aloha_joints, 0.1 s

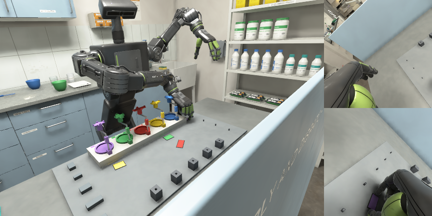R joints 83 3 -102 105 43 -83 97, 413 104 23, 0 0 -100, 98 20 0, 21, tips 15 22 124, 15 72 125, 6 44 74, -10 40 66, -22 39 60. L joints -7 129 28 123 103 -57 53, 414 259 300, 0 0 -100, -100 0 0, 96, tips 15 12 123, 21 -106 124, 4 -106 125, -13 -107 122, -28 -104 102. Torso joints 436. Base. Camera 961 -511 423, -70 59 -39, 66 75 -6
[-0.118, 2.259, 0.489, 2.144, 1.806, -0.999, 0.923, 1.00, 0.015, 0.012, 0.123, 0.021, -0.106, 0.124, 0.004, -0.106, 0.125, -0.013, -0.107, 0.122, -0.028, -0.104, 0.102, 1.451, 0.060, -1.776, 1.825, 0.744, -1.446, 1.693, 0.22, 0.015, 0.022, 0.124, 0.015, 0.072, 0.125, 0.006, 0.044, 0.074, -0.010, 0.040, 0.066, -0.022, 0.039, 0.060, 0.436, 0.000, 0.000, 0.000]

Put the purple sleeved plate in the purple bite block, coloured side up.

[-0.119, 2.259, 0.489, 2.143, 1.806, -0.998, 0.923, 1.00, 0.015, 0.012, 0.123, 0.021, -0.106, 0.124, 0.004, -0.106, 0.125, -0.013, -0.107, 0.122, -0.028, -0.104, 0.102, 1.445, 0.058, -1.780, 1.819, 0.737, -1.441, 1.693, 0.22, 0.015, 0.021, 0.124, 0.015, 0.072, 0.125, 0.006, 0.043, 0.074, -0.010, 0.040, 0.066, -0.021, 0.039, 0.060, 0.436, 0.000, 0.000, 0.000]
